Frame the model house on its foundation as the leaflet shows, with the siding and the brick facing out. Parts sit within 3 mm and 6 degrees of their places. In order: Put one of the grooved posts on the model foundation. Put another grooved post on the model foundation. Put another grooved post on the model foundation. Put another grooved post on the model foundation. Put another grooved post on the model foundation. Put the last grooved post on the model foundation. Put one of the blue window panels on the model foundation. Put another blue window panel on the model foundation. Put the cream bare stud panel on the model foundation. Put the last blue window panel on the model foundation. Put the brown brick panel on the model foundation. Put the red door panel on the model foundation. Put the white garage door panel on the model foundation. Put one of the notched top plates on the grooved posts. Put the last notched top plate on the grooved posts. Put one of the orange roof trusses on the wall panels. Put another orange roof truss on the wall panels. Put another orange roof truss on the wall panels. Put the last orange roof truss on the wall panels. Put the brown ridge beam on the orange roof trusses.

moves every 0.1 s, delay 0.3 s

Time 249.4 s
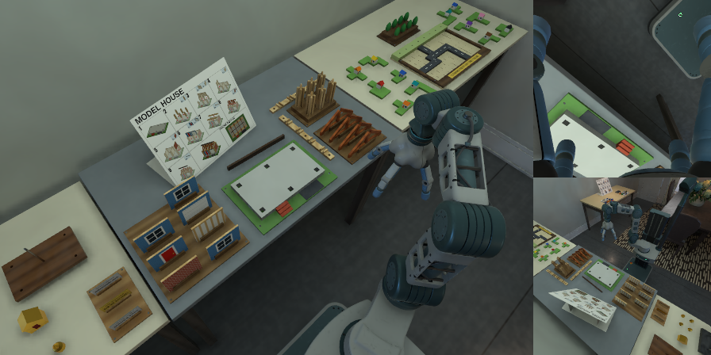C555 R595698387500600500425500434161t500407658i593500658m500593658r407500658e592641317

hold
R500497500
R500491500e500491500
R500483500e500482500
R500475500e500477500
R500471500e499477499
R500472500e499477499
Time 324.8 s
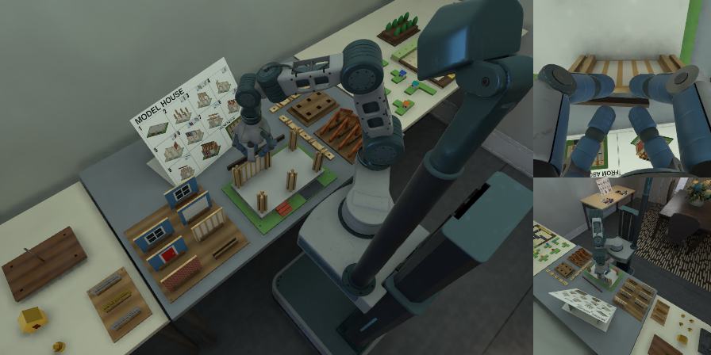C555 R490715423501600500400501509027t500477657i523500658m500523657r477500657e556626413

R530461524
R529462524500500500500
R527466522
R521481517
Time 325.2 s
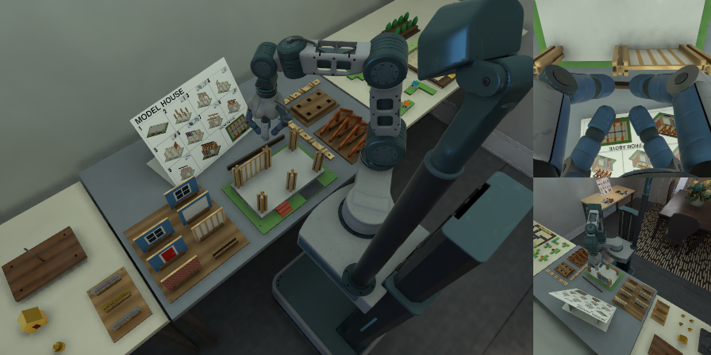C555 R502698433500600500400500509027t500477657i523500657m500523657r477500657e569622413

R513496511
R506503505
R502502502
hold
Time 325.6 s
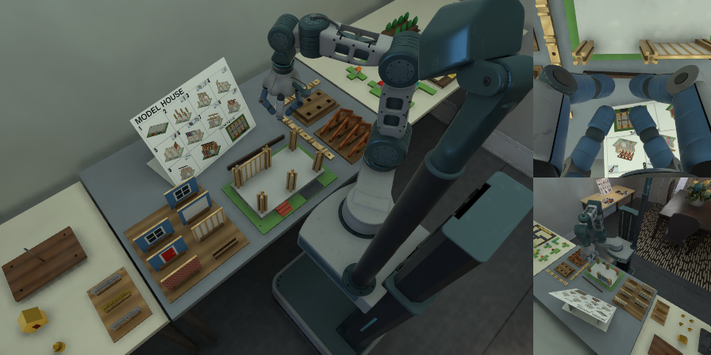C555 R512686441499600500400499509027t500477657i523500657m500523657r477500657e578620412

hold
B500500499
B497500492
B491500479
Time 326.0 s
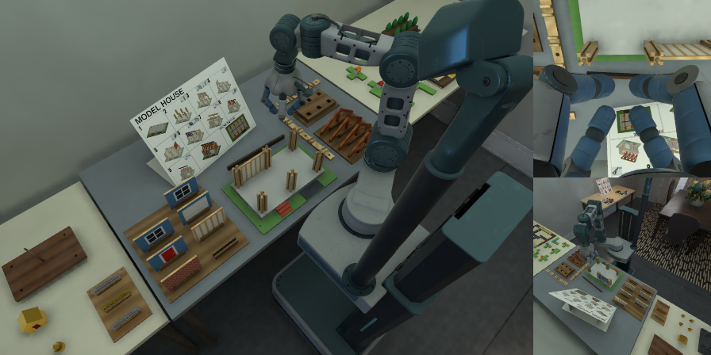C555 R513687441500600500400500509027t500477657i523500657m500523657r477500657e579620412

B485501464
R502499500 B480501451
B475501442
B472502435
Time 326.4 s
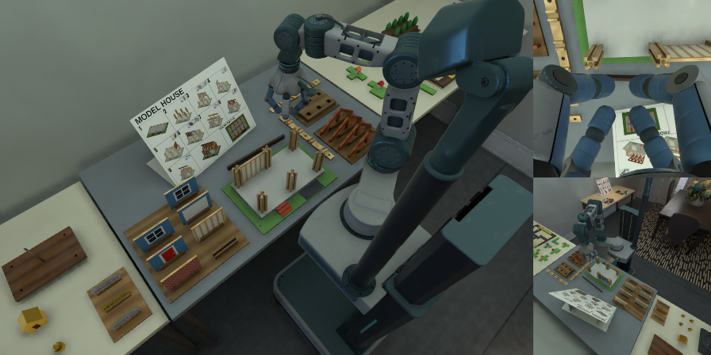C555 R518687442500600500401500513027t500477657i523500657m500523657r477500657e581620411

B470502429
B470502429
R500500500 B471502432
B473502437
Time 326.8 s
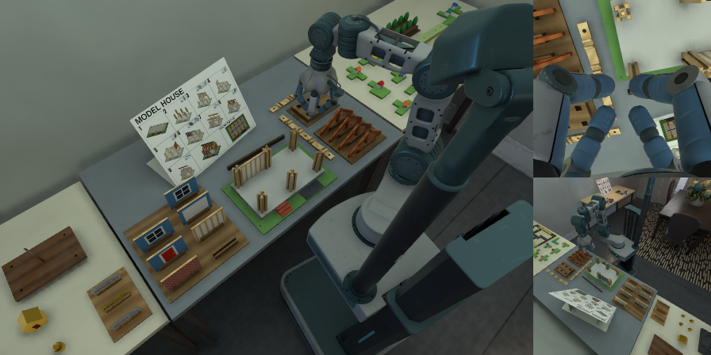C555 R542687444500600500405500532027t500477657i523500657m500523657r477500657e597620402

B477501446
B481501457
B487501469
R499500500 B493500483
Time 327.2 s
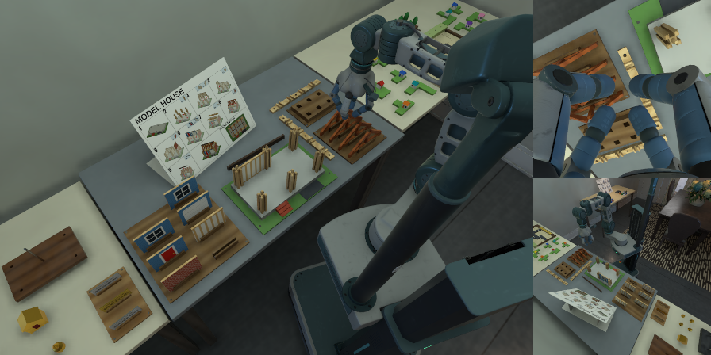C555 R567687441500600500414500550027t500477657i523500657m500523657r477500657e613620388

R498501501 B496500499
B494500514
B488500529
R499499498 B482500543
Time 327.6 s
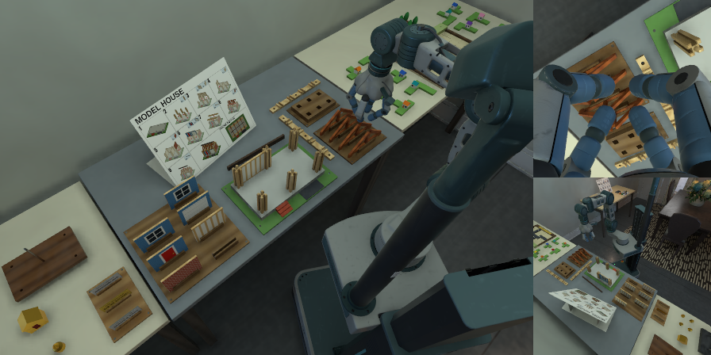C555 R577687438500600500418500557027t500477657i523500657m500523657r477500657e620620380

B477499556
B473499566
R500500500500499500500 B470498571
B469498574
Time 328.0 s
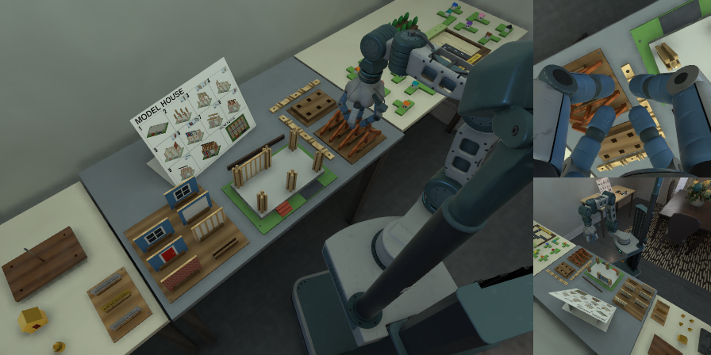C555 R567687429500600500413500549027t500477657i523500657m500523657r477500657e617620377

R500500500 B469498574
B471498568
B474498561
B478499550
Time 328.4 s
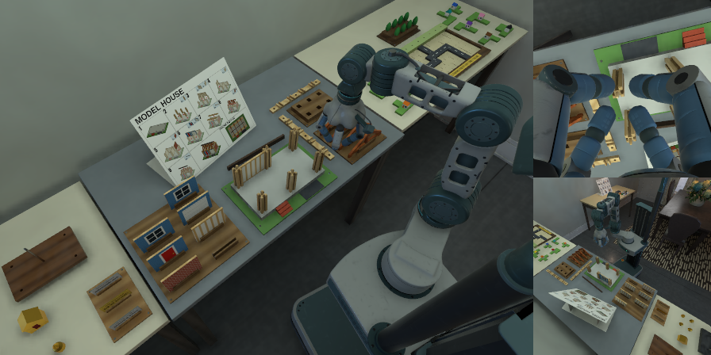C555 R552687411500600500405500531027t500477657i523500657m500523657r477500657e610620368

B484499536
R501500501 B490500521
B498500508
R501500501500501500500 B509500500
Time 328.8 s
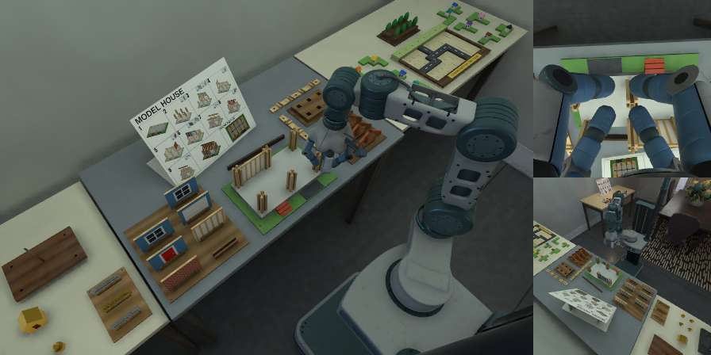C555 R541687389500600500401500512027t500477657i523500657m500523657r477500657e606620359

B522500498
B535500498
B547499498
B555499499
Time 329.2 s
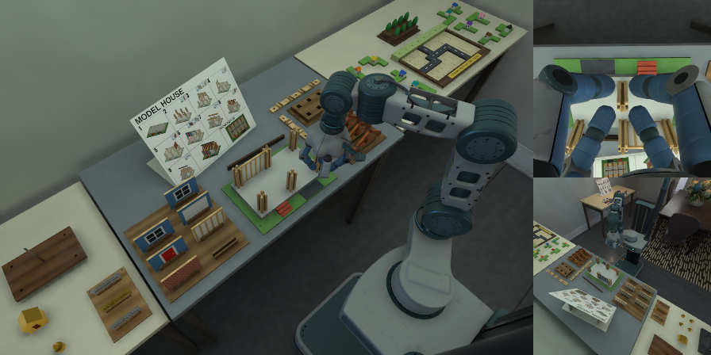C555 R538687388500600500400500510027t500477657i523500657m500523657r477500657e605620358

B560500501
B561500502
B559500500
B554500499
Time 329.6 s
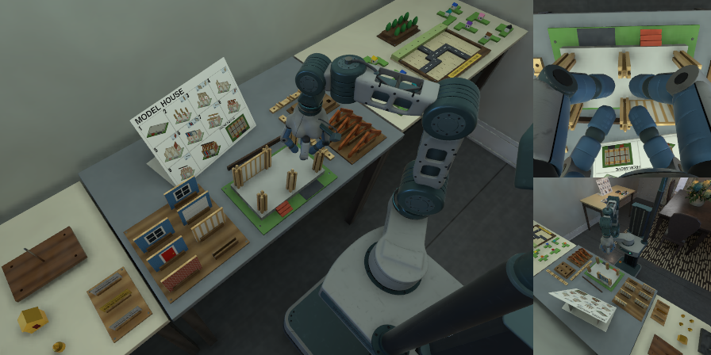C555 R525687405500600500401500510027t500477657i523500657m500523657r477500657e593620372

B546500500
B535500500
B522500500
R501499499
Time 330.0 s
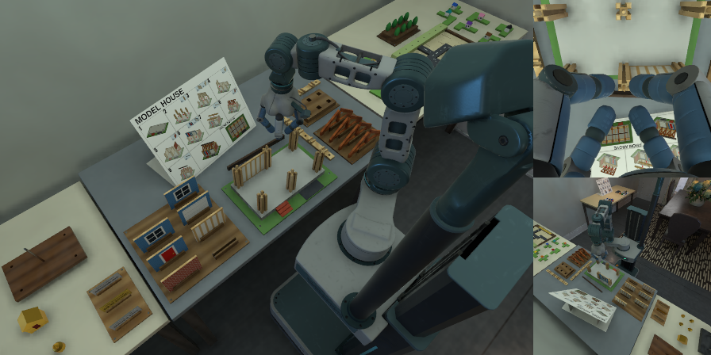C555 R509687424500600500400500510027t500477657i523500657m500523657r477500657e576620392

hold
hold
hold
hold
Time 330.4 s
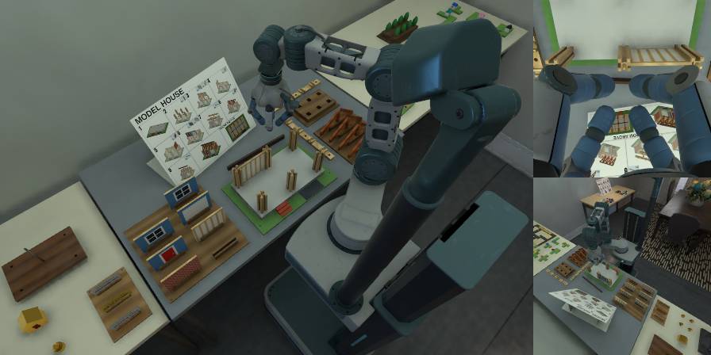C555 R504687430500600500401500510027t500477657i523500657m500523657r477500657e569620400

hold
R491499496
R479500492
R466508487
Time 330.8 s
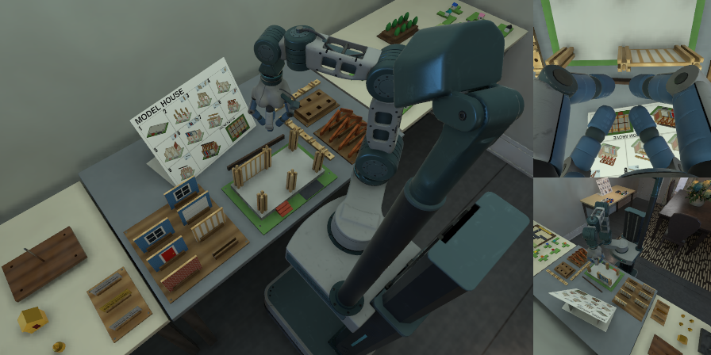C555 R504687429500600500401500510027t500477657i523500657m500523657r477500657e569620400

R458517483
R454523482
R453524481
R454523481
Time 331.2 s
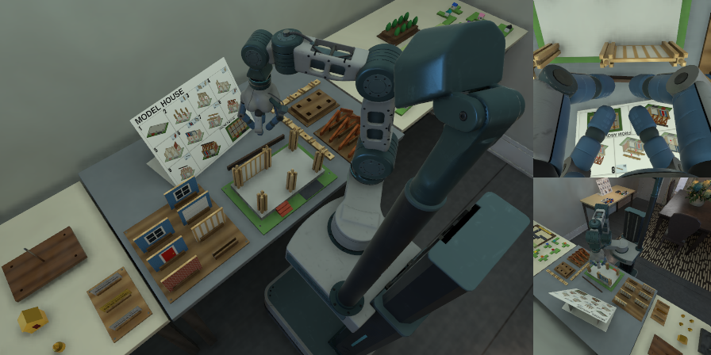C555 R494689426500600500401500510027t500477657i523500657m500523657r477500657e564621401

R454523481500499501500
R453523482
R453523482
R453523482
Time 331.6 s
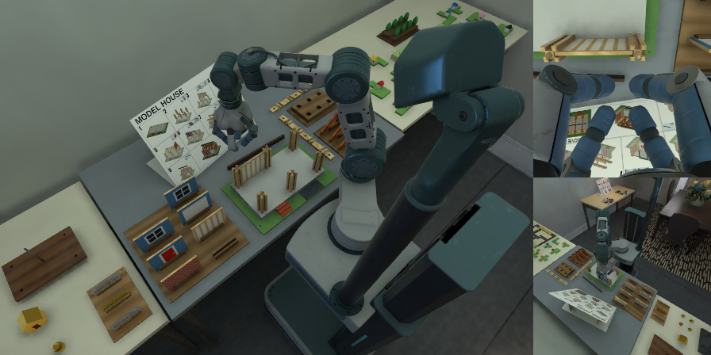C555 R474699418501600500401501510027t500477657i523500657m500523657r477500657e546624403

R454523481e456519495
R454524481e456521494
R454524482e456522493
R454524482500499501500e456522492
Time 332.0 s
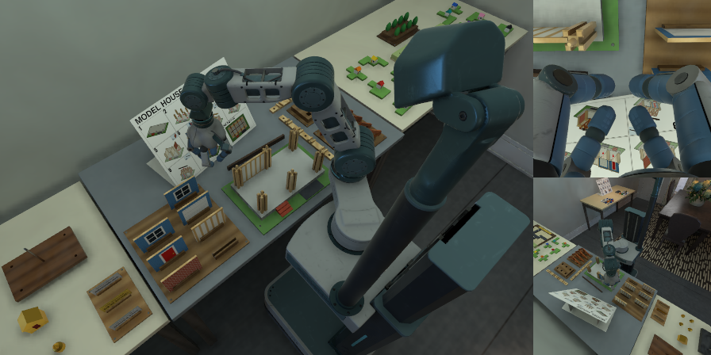C555 R455709410501600500400501509027t500477657i523500657m500523657r477500657e527630402

R457525483e459525492
R468526488e468519493
R481526493e481516496
R492523498e491511499
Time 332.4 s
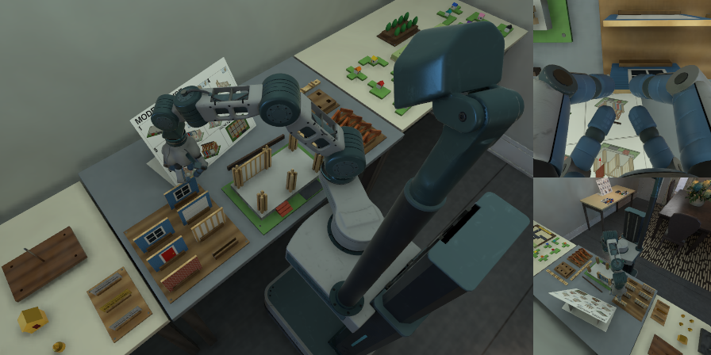C555 R436719402501600500400501508027t500477657i523500657m500523657r477500657e508639399

R498519500
R501511501
hold
hold
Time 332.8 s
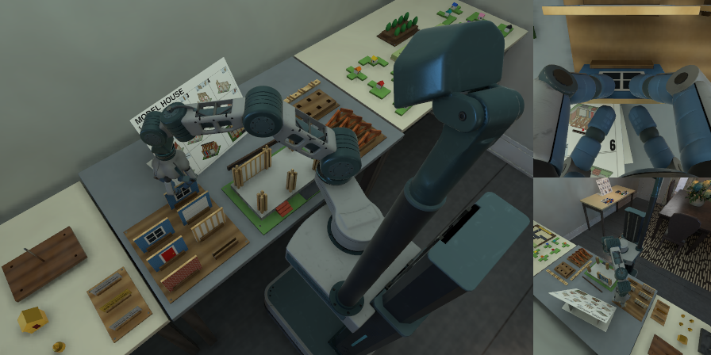C555 R428729399501600500400501508027t500477657i523500657m500523657r477500657e498646397

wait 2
R500501500t500505500i495500500m500496500r505500500
R500502500
Rt500505500i495500500m500496500
Rt500505500i495500500m500496500r505500500
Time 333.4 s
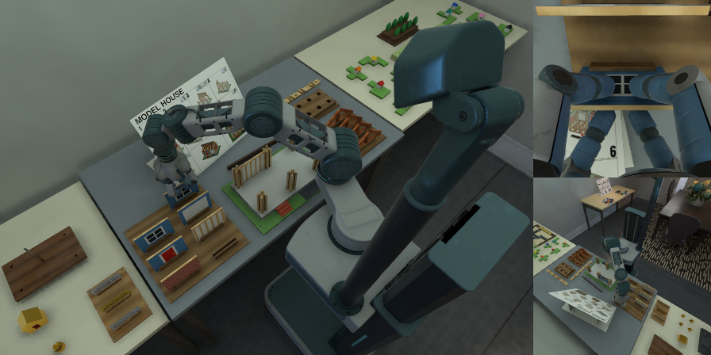C555 R429731399500600500400500508027t500477657i523500657m500523657r477500657e498647397

Rt500505500i495500500m500496500r505500500
Rt500505500i495500500m500496500r505500500
Rt500500499i497500500m500495500r499500500
Rt500503498i495500497m500496498r505500497
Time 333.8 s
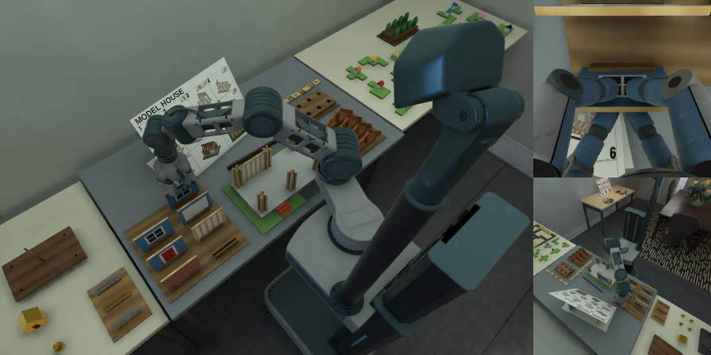C555 R429732399500600500400500508017t500483657i517500658m500519657r482500657e498647397

Rt500508496i489500494m500490495r512500494
Rt500512494i483500490m500484490r519500490
Ri482500490m500483490r519500490
R500493500i483500490
R500480500m500485491
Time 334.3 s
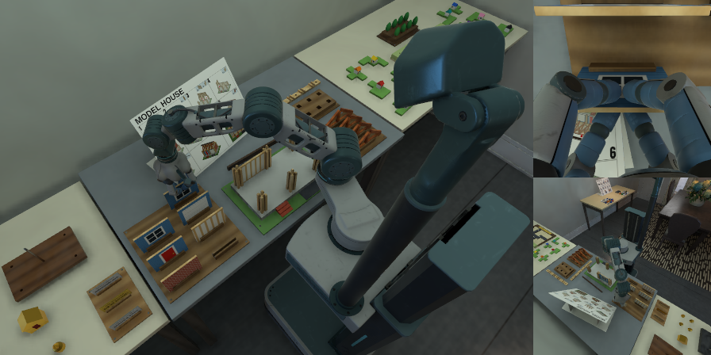C555 R429731399500600500400500508012t500485657i515500658m500516658r484500657e498647397

R505467502500505500500
R512458506500513500500
R520456511500521500500
R526461513500527500500
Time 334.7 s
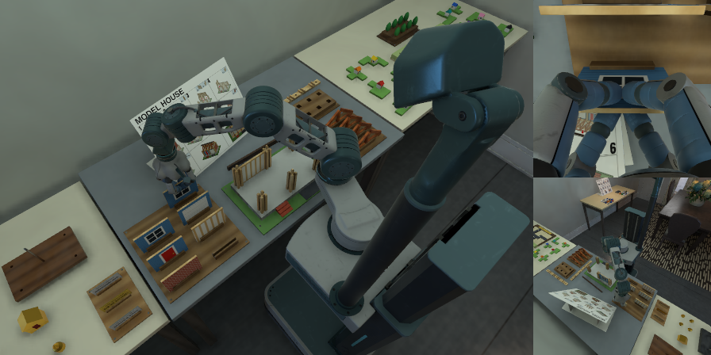C555 R428730399500600500400500508009t500487656i513500657m500515656r486500657e499646397

R529467514500530499500
R529470514500530499500
R528472515500530499500
R529475515500531499500
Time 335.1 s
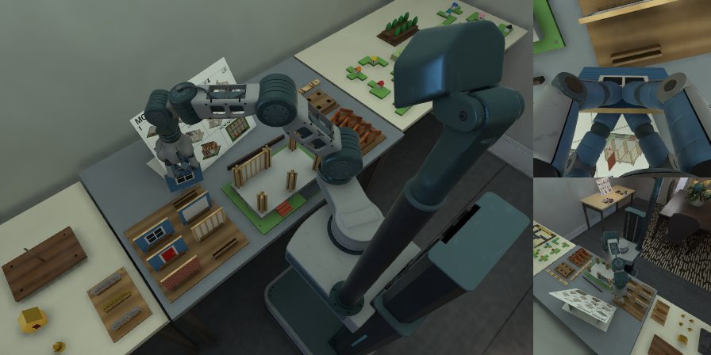C555 R434713402499600500405499530009t500487656i513500657m500515656r486500657e508637399

R529479515500531500500e526492506
R529482514500531500500
R529485515500531500500
R528489514500530499500
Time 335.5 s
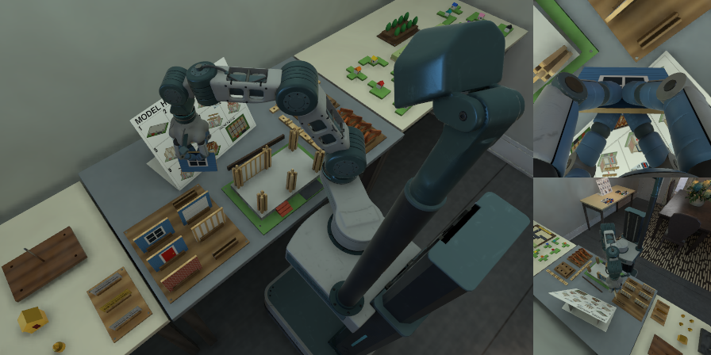C555 R448699409500600500431500572009t500487656i513500657m500515656r486500657e520630401

R528492514499530499500
R529494515499530500500
R530496515500531500500
R529498514500531500500
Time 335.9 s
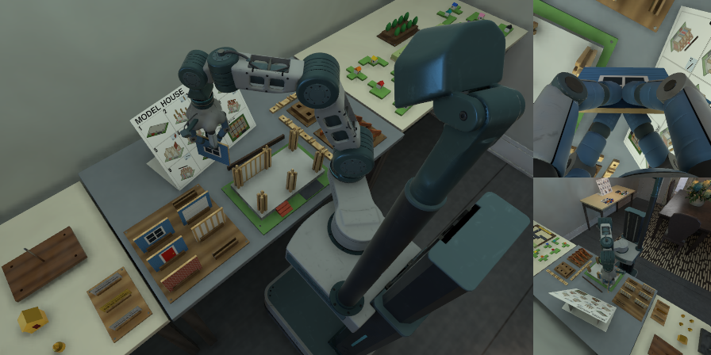C555 R460693415500600501469499595009t500487656i513500657m500515656r486500657e531627403

R528499514500531500500
R529499515500531500500
R529499515500530499500
R529499515500530499500
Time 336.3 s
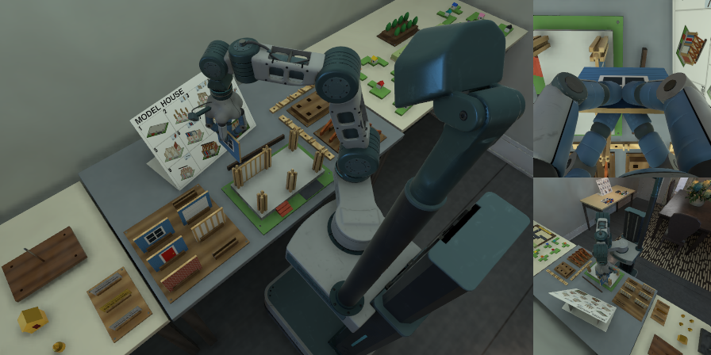C555 R472691421500600500513500599009t500487656i513500657m500515656r486500657e542624404

R528500515500531500500
R529500515500531500500
R529500514500530500500
R529500514500530500500
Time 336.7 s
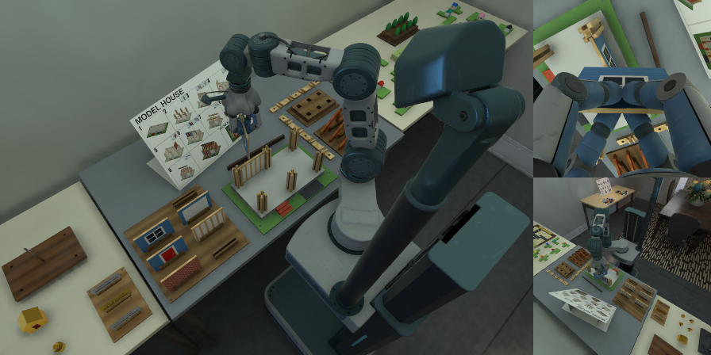C555 R483691427500600500550500587009t500487656i513500657m500515656r486500657e552622404

R529500515500531500500
R529500515500531499500
R528501515500530499500
R528503514500530500500
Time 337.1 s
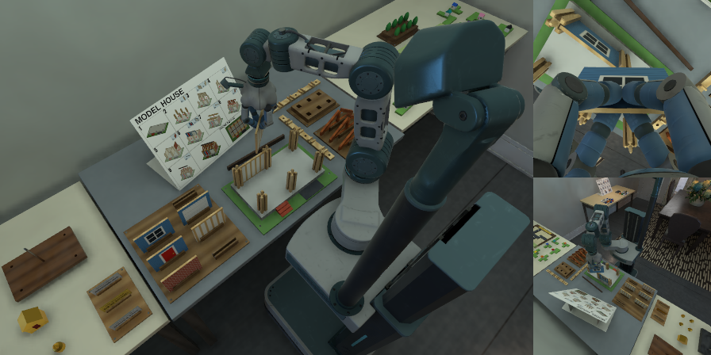C555 R496691434500600500585500552009t500487656i513500657m500515656r486500657e562621403

R524506512500526500500
R518511508500518500500
R509511505500510500500
R504506502
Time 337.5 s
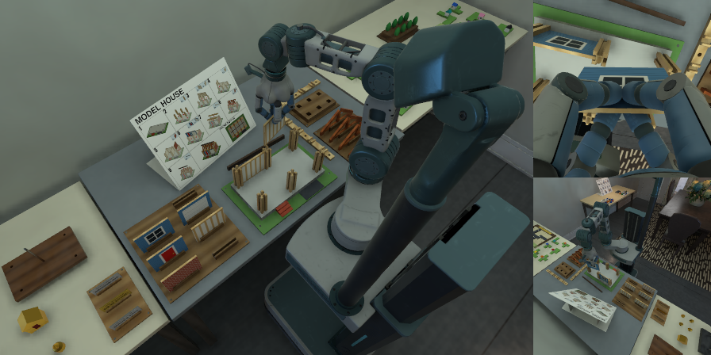C555 R508692440500600500600500510009t500487656i513500657m500515656r486500657e569620401

hold
hold
Ri484499491m499485492r518499490
Ri484499491m499485492r518499490
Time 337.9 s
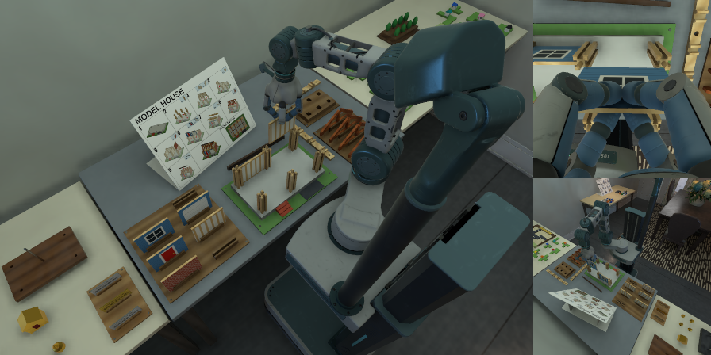C555 R513696442500600500600500492009t500487656i513500657m500515656r486500657e571620401

R499504500i484499491m499485492r518499490
R498509500499500501500i484499491m499485492r518499490
R498512500i484499491m499485492r518499490
R500514501i484499491m499485492r518499490
R500520500i484499491m499485492r518499490
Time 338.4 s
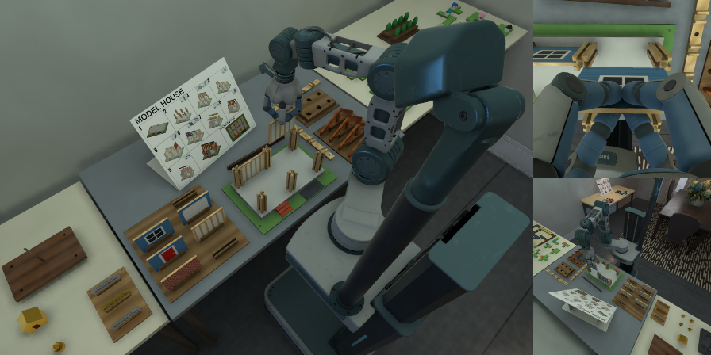C555 R513697442500600500600500492009t500487656i513500657m500515656r486500657e571620401

R500527500i484499491m499485492r518499490
R500533500i484499491m499485491r518499490e495505507
R501537500i484499491m498485491r518499490
R501538500i484499491m498485492r518499490
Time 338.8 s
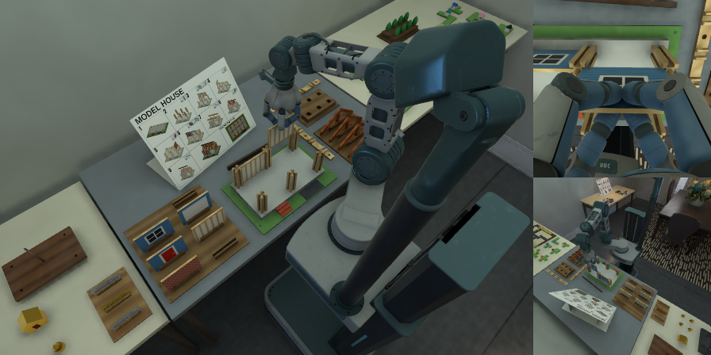C555 R512704442499600499600501492009t500487656i513500657m500515656r486500657e570620402

R499535500i484499491m498485492r518499490
R500527500i484499491m498485492r518499490
R501517500i484499491m498485492r518499490
R501508500i484499491m498485492r518499490
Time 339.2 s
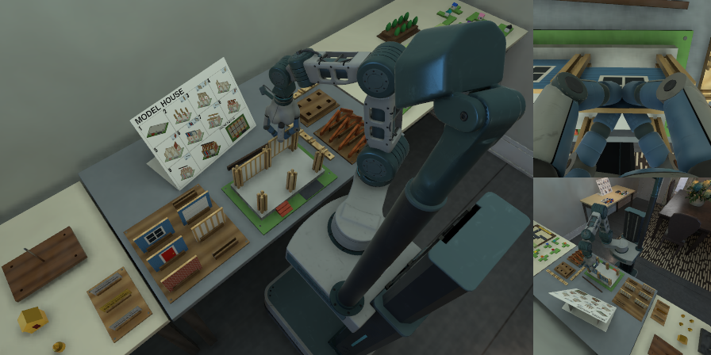C555 R513720443499600499600501492009t500487656i513500657m500515656r486500657e566622405

Ri484499491m498485491r518499489
Ri484499491m498485491r518499489
Ri484499491m498485492r518499490
Ri484499491m498485492r518499490
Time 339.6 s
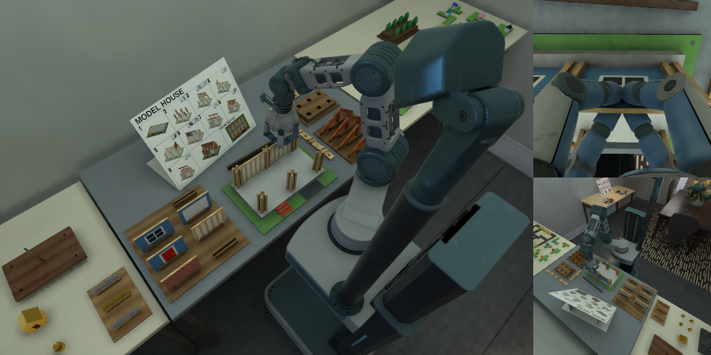C555 R513726443499600499600501492009t500487656i513500657m500515656r486500657e564623408

Rt500505498i492499496m499492496r509499495
R499499500t500499500i501500500m500500499r500500499
Rt500498500i502500500m500502500r498500500
Rt500496500i504500500m500504500r496500500
Rt500493500i508500500m500507500r493500500
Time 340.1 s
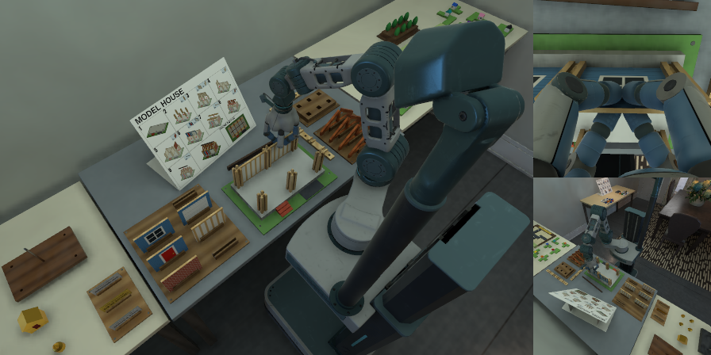C555 R513726443499600499600501492010t500487657i513500657m500515656r485500657e564623408

Rt500492500i509500500m500508500r493500500
Ri506500500m500505500r495500500
R500498500t500498501m500501501r498500501
R500487500
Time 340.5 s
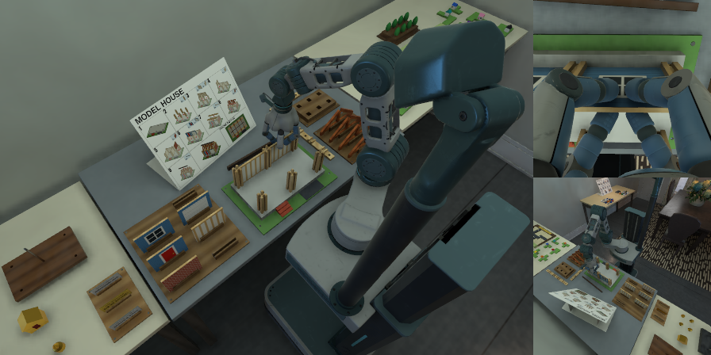C555 R513726443499600499600501492021t500481657i519500657m500520656r480500657e564623408

R499475498500498500500
R494467492500490500500
R488468484500482500500
R483478479500475500500
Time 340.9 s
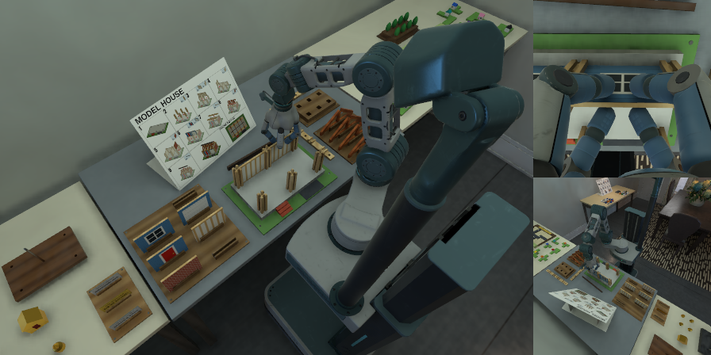C555 R512722443499600499600501492027t500477658i523500657m500523657r476500658e564623407

R481490476500471500500
R480497475500469500500
R480500475500470500500
R480500475500470500500
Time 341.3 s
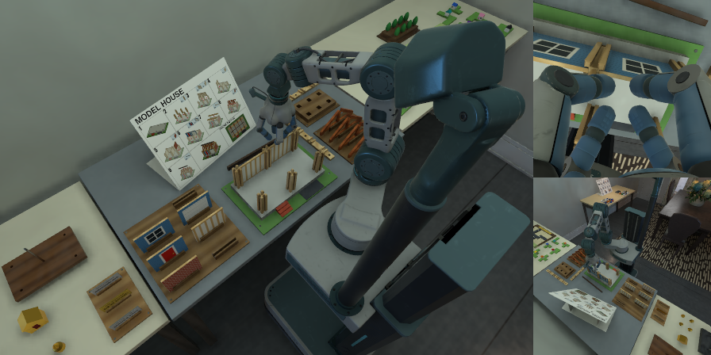C555 R507711436498600499598502520027t500477658i523500657m500523657r477500658e567621403

R480501475500470500500
R480501475500470500500
R480501476500470500500
R481502476500469500500
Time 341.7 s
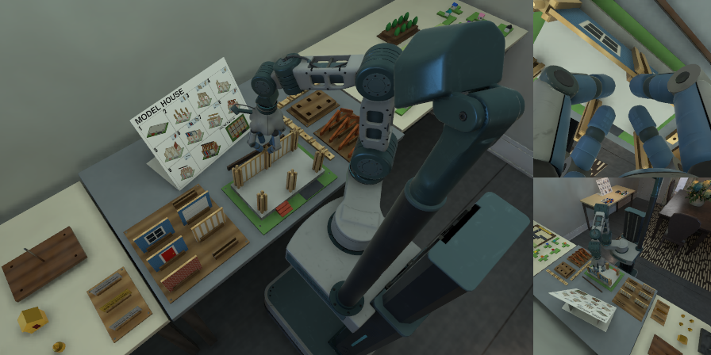C555 R499711425499600499580501561027t500477658i523500657m500523657r477500658e564621402

R481502475500470500500
R480503475500470500500
R480503475500470500500
R480504475500470501500
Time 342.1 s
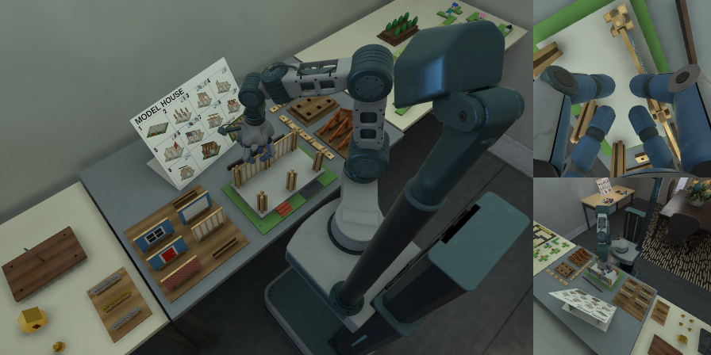C555 R492712416500600499551501586027t500477658i523500657m500523657r477500658e558621401

R480504475500470501500
R480504475500470500500
R480505475500470500500
R481505476500470500500
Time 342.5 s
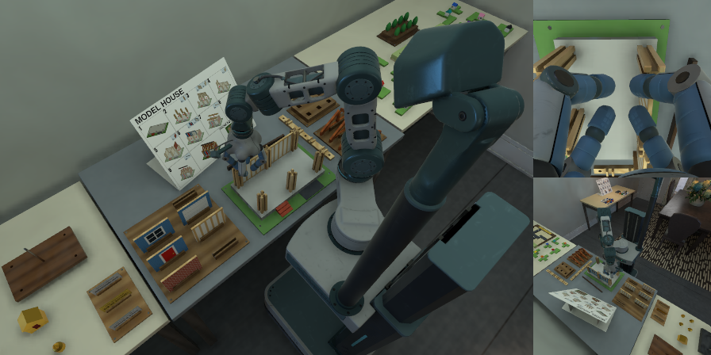C555 R483713404499600499503501600027t500477658i523500657m500523657r477500658e551622400

R481505476500470500500
R480505475500470500500
R480505475500470501500
R481504475500470501500
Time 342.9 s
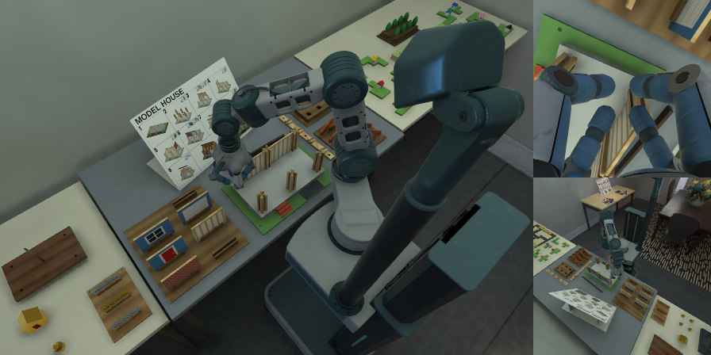C555 R474715394500600500460500592027t500477658i523500657m500523657r477500658e542623398

R481505475500470500500
R480505475500470500500
R480506476500469500500
R481507476500469500500e479512490
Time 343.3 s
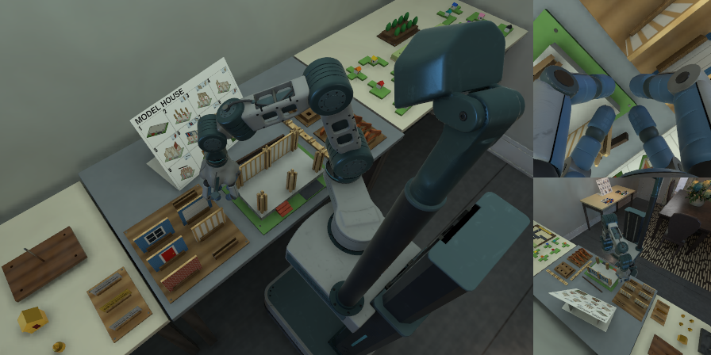C555 R466717383500600500425500566027t500477658i523500657m500523657r477500658e533624394

R481510476500471500500
R485518481500478501500
R490524488500485501500
R496524495
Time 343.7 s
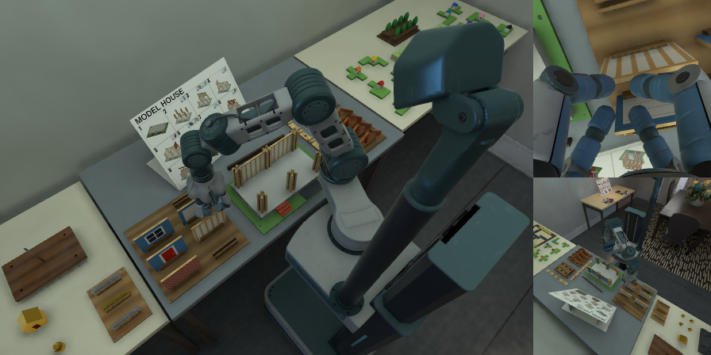C555 R458720373501600500404501527027t500477658i523500657m500523657r477500658e524628390

R499519499500498500500
R500511500
hold
hold
